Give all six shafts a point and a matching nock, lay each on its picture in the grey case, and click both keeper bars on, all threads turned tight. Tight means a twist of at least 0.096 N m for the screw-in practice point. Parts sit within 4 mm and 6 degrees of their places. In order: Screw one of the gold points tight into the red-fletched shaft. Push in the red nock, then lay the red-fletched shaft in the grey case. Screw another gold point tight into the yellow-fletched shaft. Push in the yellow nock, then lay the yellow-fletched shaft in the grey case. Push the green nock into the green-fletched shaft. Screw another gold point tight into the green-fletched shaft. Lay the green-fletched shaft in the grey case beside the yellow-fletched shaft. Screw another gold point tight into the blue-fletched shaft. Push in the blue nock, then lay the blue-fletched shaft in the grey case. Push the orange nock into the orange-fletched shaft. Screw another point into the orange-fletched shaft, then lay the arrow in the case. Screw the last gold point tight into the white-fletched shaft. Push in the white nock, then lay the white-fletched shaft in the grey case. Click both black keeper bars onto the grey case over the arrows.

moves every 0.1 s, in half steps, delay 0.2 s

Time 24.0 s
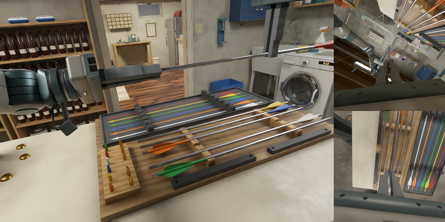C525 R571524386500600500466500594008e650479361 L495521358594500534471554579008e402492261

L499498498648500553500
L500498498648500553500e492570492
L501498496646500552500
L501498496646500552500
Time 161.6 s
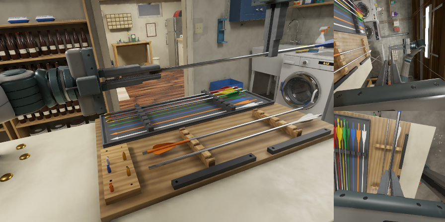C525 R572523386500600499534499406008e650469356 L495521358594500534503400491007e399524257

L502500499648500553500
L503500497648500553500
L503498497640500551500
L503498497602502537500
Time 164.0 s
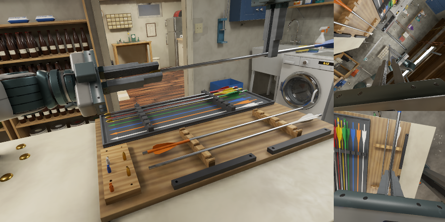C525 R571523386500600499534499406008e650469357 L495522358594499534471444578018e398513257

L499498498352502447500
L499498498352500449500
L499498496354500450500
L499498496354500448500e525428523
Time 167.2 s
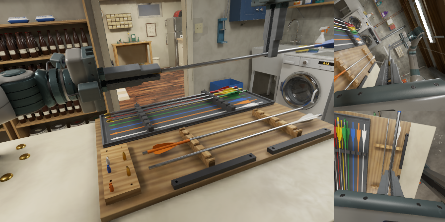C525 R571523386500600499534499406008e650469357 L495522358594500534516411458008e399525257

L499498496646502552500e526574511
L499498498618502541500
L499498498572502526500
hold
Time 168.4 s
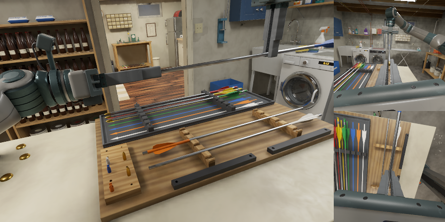C525 R572523386500600499534499406008e650469357 L495522358594500534532470410008e403540257

L500498498352500447500
L499498498352500447500
L499498498352500447500e492422506
L499498498354500448500
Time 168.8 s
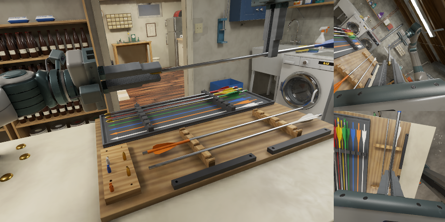C525 R571523386500600499534499406008e650469357 L495522358594500534512407466018e399528257

L499498498354500448500
L499498498354500448500
L499498496354500448500
L499498496354500448500
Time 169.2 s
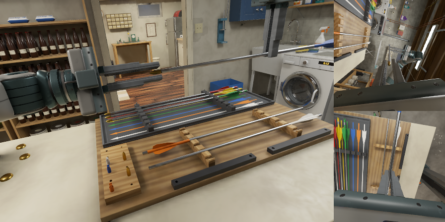C525 R571523386500600499534499406008e650469357 L495522359594499534482414547018e398516257

L501498496354502448500e512424517
L500498498354502448500
L500498498352502449500
L500498498352500449500
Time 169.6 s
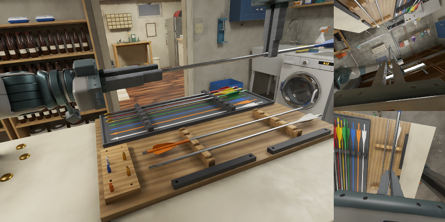C525 R571523386500600499534499406008e650469357 L495522358594499534466485593018e399505258

L499498498354500450500
L499498496354500448500e528428521
L499498496354500448500
L499496498354500448500
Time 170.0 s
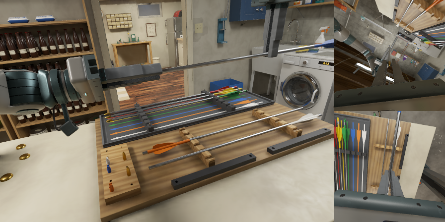C525 R571524386500600499534499406008e650469357 L495522358594500534475568569018e402492261

L500496498354500448500
L500498498352500447500e540442530
L500498498368500451500
L501498496447500481500
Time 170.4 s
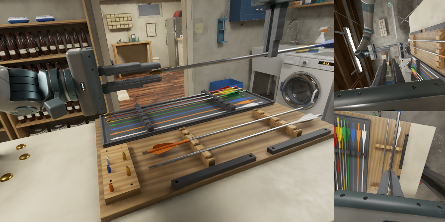C525 R571523386500600499534499406008e650469357 L495522359594500534503600493018e407481265

L499498496538500513482e492516498
L499498496606500538500e471552485
L499500496637500548500e460578478
L499498498646500552500
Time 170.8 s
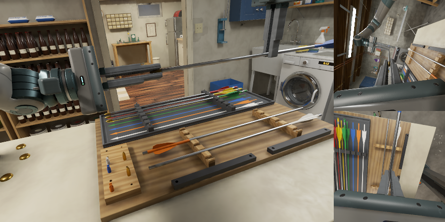C525 R572524386500600499534499406008e650469357 L496522359594500534511595470008e410476267

L499498498648500553500
L499496498648500553500
L501498496648500553500
L499498496648500553500
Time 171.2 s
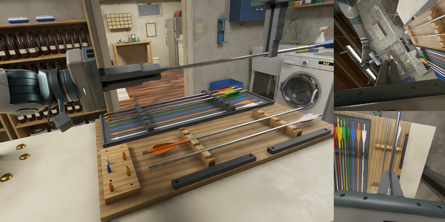C525 R571523386500600499534499406008e650469357 L495522359594500534482585549007e403488262

L499498496648500553500
L499498498646500552500
L499498498646500552500e492570492
L500498498648500553500
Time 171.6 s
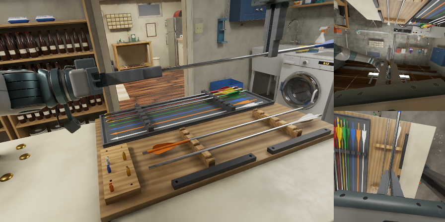C525 R571523386500600499534499406008e650469357 L496522358594500534466512593007e399500259

L501498496648500553500
L501498496648500553500
L499498496646502552500
L499498496646502552500e508574500
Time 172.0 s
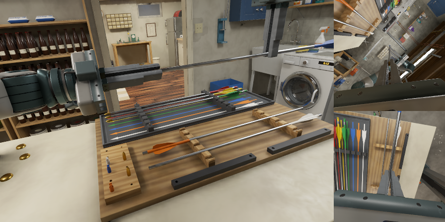C525 R571523386500600499534499406008e650469357 L496522359594500534476430567007e398512258

L499498496646502552500
L501498496648502553500
L500500498648500553500e517570506
L500498498648500553500
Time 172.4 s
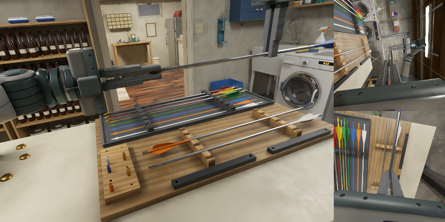C525 R571523386500600499535499406008e650469357 L495521358594500534504401490007e399524257

L499498498648500553500
L499498496646500552500
L499498496638500548500
L499498498601500535500
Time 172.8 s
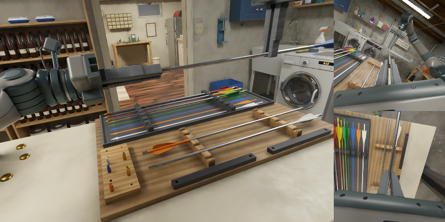C525 R571523386500600499535499406008e650469357 L496522359594500534529447421007e401536257

L499498498
hold
hold
hold
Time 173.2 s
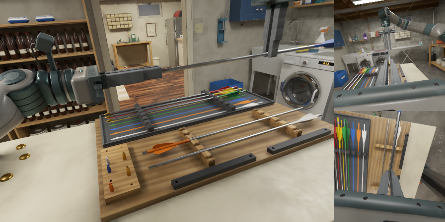C525 R571523386500600499534499406008e650469357 L495522359594500534534500406007e405545258

hold
L501498496455502483511
L501498496407502467500e482452498
L499498496371500454500
L497498497358500451500
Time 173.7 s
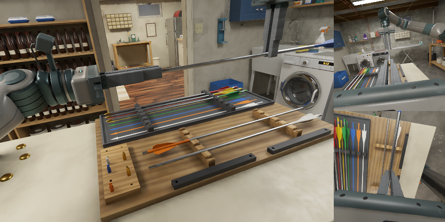C525 R571523386500600499534499406008e650469357 L496522359594500534534496406009e405545258

L499498498354500448500
L499498498352500447500e482426500
L499498498352500447500
L499498498352500447500
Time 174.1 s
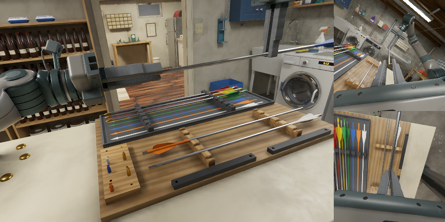C525 R571523386500600499534499406008e650469357 L496522358594500533522424438018e401534257

L499498496354500448500
L499498496354500450500
L499498496354500450500
L499498498354500450500e500420510
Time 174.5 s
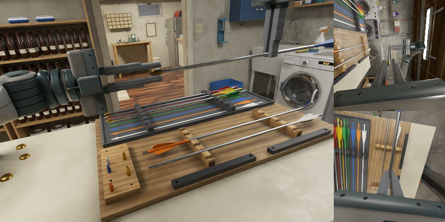C525 R571523386500600499534499406008e650469357 L496522359594499534493402518018e399522257

L499498498354500448500
L499498498354500448500
L499498498352500447500
L499498496352500447500
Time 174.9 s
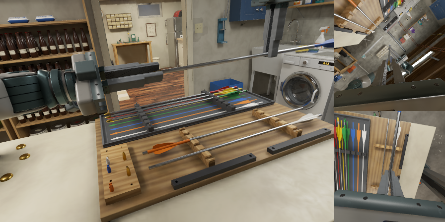C525 R571523386500600499534499406008e650469357 L496522359594500534470453583018e398510258

L501498496354500448500e519424521
L501498496354502448500
L500498498354502448500
L499498498354500448500
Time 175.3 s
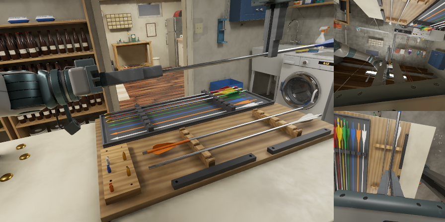C525 R571523386500600499534499406008e650469357 L496522358594500534469541586018e400498260

L499498498354500448500
L499496496354500448500e535434527
L499498496362502450500
L500498498371500454500e538440528
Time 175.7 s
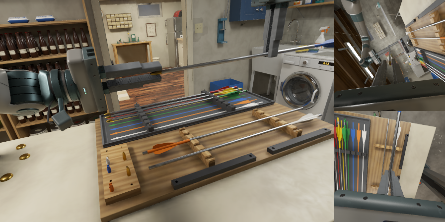C525 R571523386500600499534499406008e650469357 L496522359594500534492597524018e404487263

L500498498424500473500e533454525
L500498498509500504500
L499498496583500531482
L497498495627500546500e473550485
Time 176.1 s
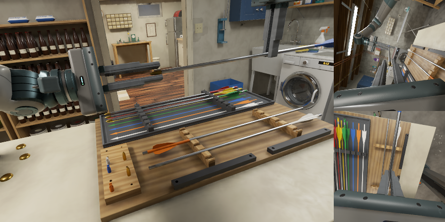C525 R571523386500600499534499406008e650469357 L496522359594500534517588455018e409476267

L497498495642500551500
L499498498648500553500
L500498498648500553500
L499498498648500553500e475570486
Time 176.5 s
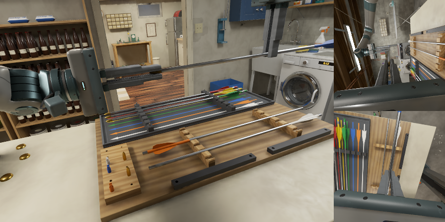C525 R571523386500600499534499406008e650469357 L496522358594500534497600509007e406482264

L499498498648500553500
L499498496648500553500
L499498496648500553500
L499498496648500553500e488574491
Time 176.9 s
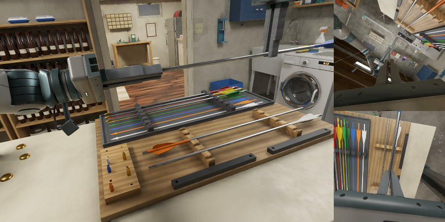C525 R571523386500600499534499406008e650469357 L496522359594500534472554579007e401493261

L499498496648500553500
L499498496648500553500
L499498496646500552500e499572498
L499498498646500552500
